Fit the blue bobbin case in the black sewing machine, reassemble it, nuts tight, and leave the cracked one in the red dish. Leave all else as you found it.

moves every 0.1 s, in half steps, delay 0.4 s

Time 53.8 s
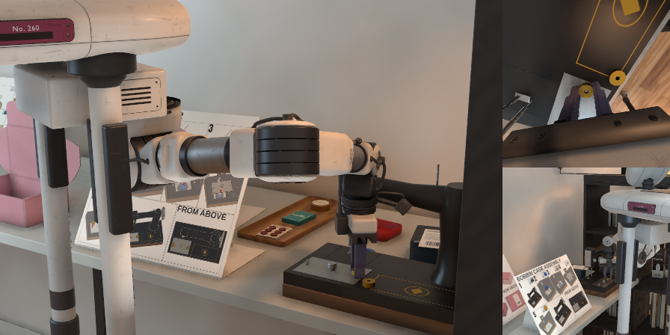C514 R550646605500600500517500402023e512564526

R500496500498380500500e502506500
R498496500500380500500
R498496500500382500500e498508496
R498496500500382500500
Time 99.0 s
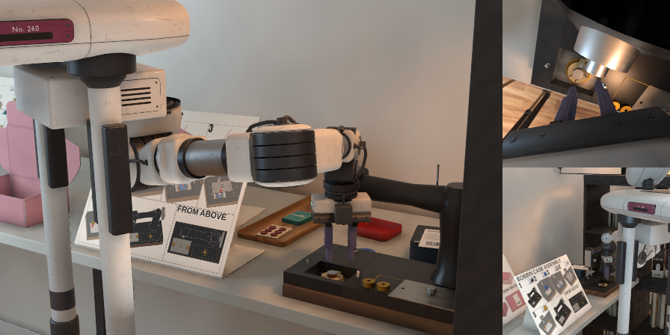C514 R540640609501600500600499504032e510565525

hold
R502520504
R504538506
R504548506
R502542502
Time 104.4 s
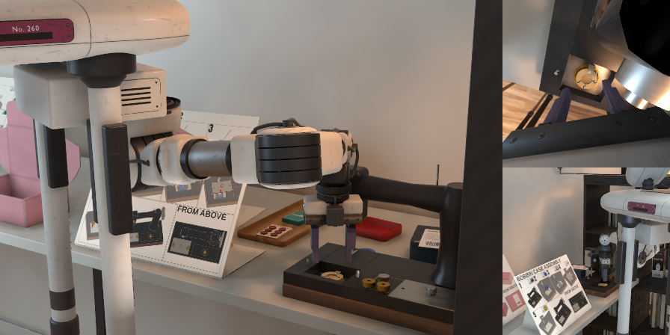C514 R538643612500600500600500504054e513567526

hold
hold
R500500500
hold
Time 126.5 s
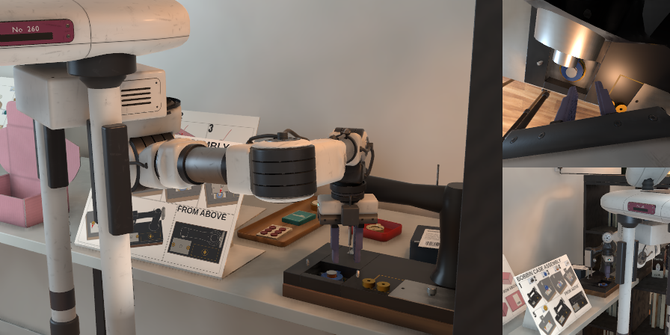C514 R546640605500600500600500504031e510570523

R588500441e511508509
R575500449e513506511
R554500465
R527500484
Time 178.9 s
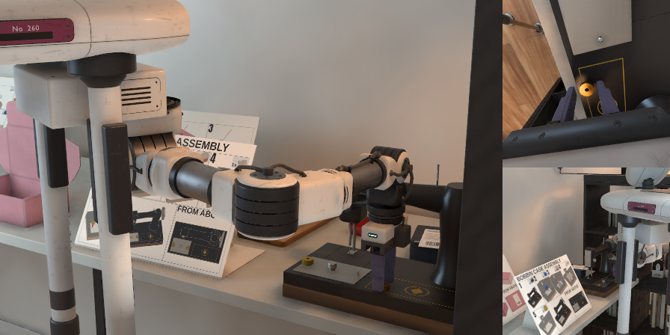C514 R559645588500600500553500585036e504582517

hold
hold
hold
hold
hold
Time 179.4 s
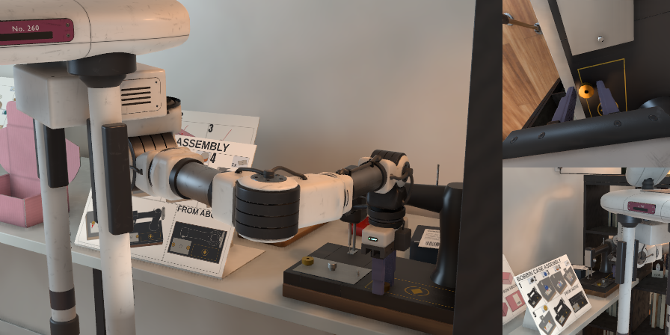C514 R560647588500600500553500585034e504582517

R500488500
R500470500e498476500
R491458511500494500500e502472502
R476460531500484500500
R465468552500474500500
R456484563498468502500
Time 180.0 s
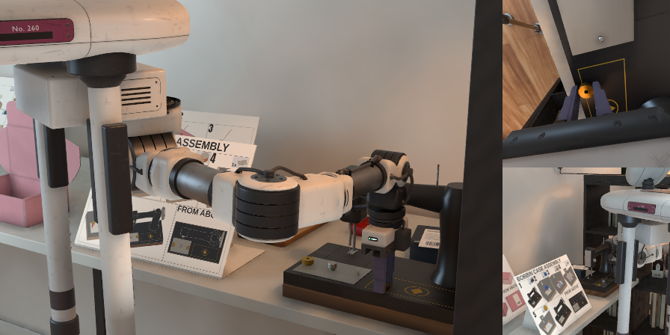C514 R560646588500600500553500585024e504582517

R456488563500468502500e527492522
R462492554500472500500e523492519
R474494534500482500500e515496513
Re508498506
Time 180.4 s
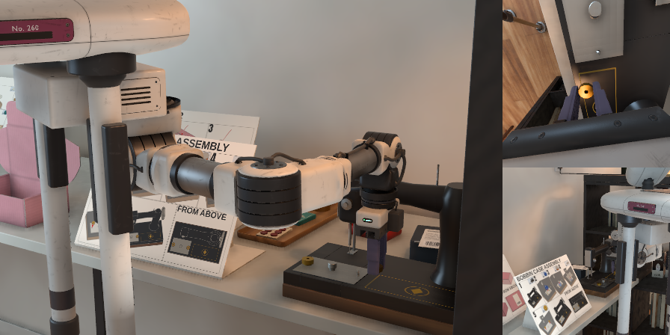C514 R556638594500600500545500589024e505578518

hold
R500500500
hold
R502502500
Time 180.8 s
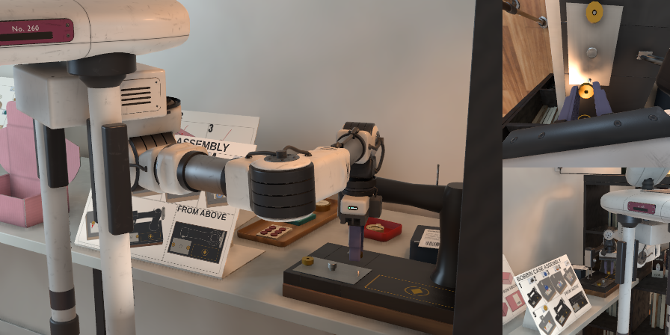C514 R548636604500600500527500596024e510576523

R508516501500498500500
R512530501
R510536501
R506532500
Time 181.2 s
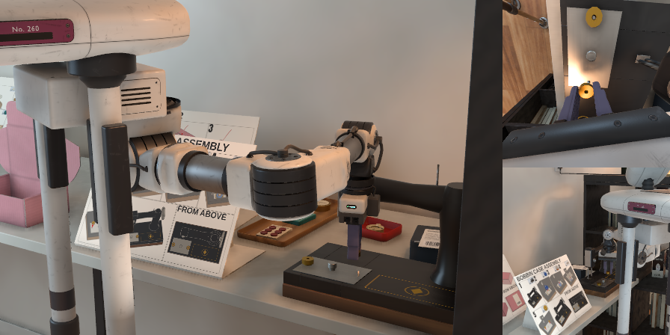C514 R548636605500600500526500596024e510576523

R502526500
R502520500
R500512500
hold
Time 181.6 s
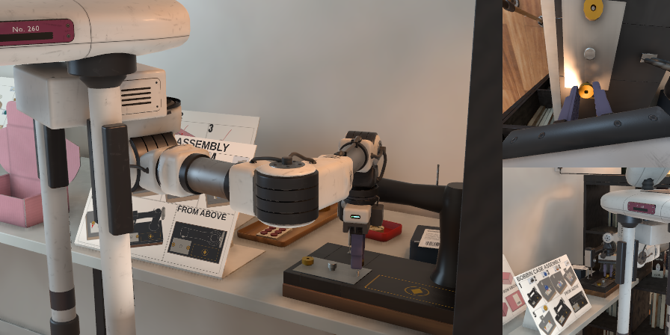C514 R550642605500600500525500597024e511579523

hold
R500504500500546500500e500498500
R500504500502592500500
R500504500502618500500e496500496
R500504500500620500500
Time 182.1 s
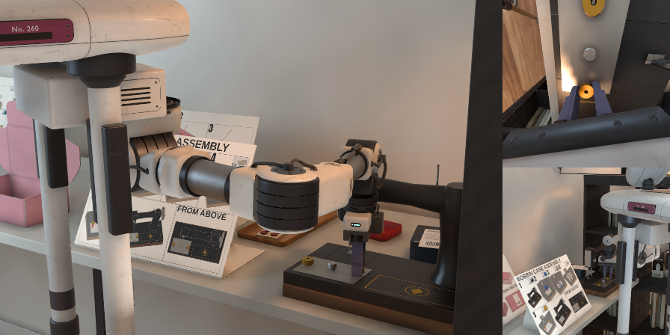C514 R550645605500600500525500597024e512582523

R500504500500620500500
R500504500500620500500
R500504500500620500500
R500504500500620500500e500496498
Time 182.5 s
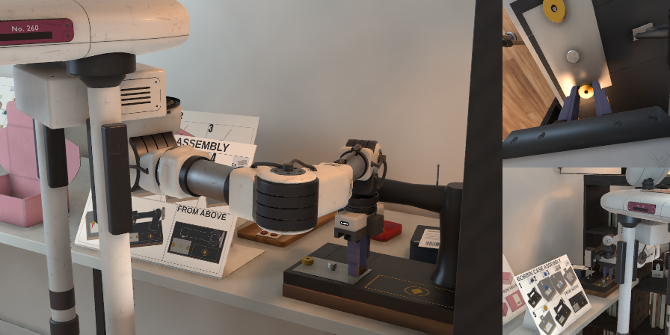C514 R550645605500600500569500572024e511582523

R500502500500620500500
R500502500500620500500e500496498
R500502500500620500500
R500502500500620498500e500502498
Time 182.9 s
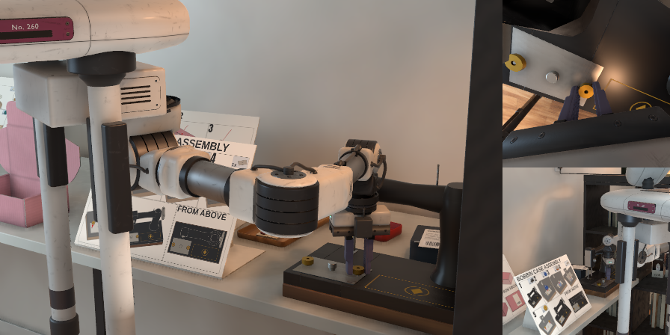C514 R550645605500600500600500498024e511583523

R500502500500620498500
R500502500500620500500e502500500
R500502500500620500500
R500502500500612500500e502498500
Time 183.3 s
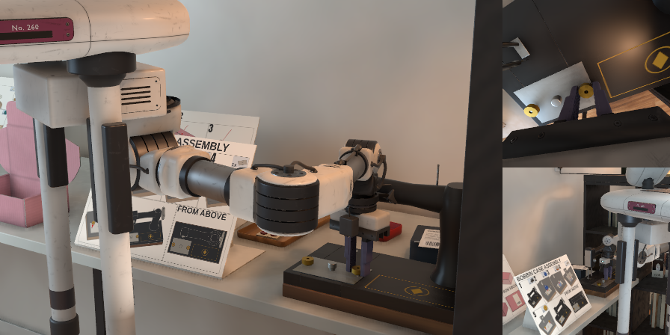C514 R550645605500600500566500425024e512583523

R500502500500572500500
R500502500500530500500
hold
hold
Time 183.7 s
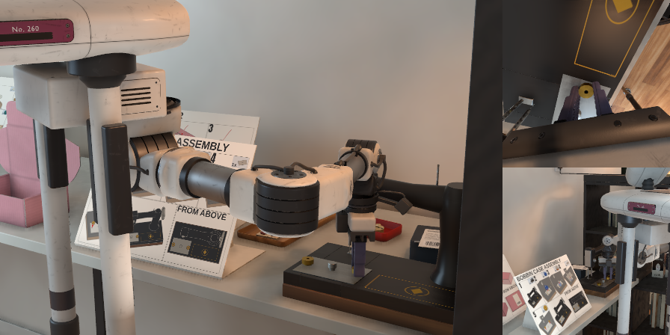C514 R550645605500600499489499401024e512583523

R500502500500498500510
R500502500500498500508
hold
R500502500
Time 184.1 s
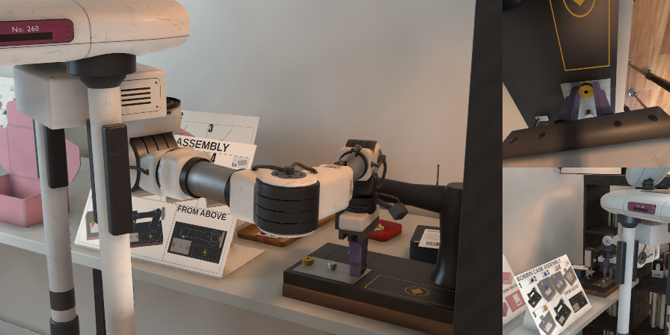C514 R550645605500600499457499410024e512583523

R500500500500492500500
R500500500500454500500
R500500500500412500500e500498498
R500498500500388500500
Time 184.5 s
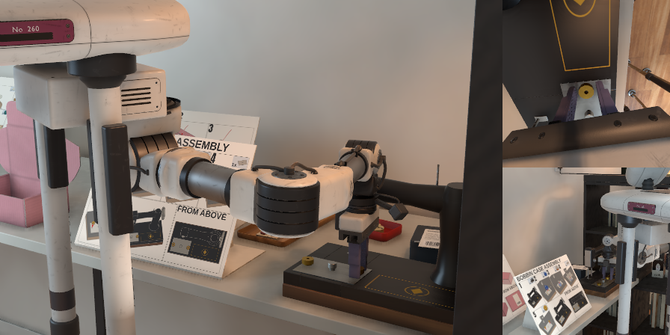C514 R550645605500600499458499409032e512583523

R500498500500382500500e498494498
R500498500500382500500
R500500500500382500500e500496500
R500500500500382500500
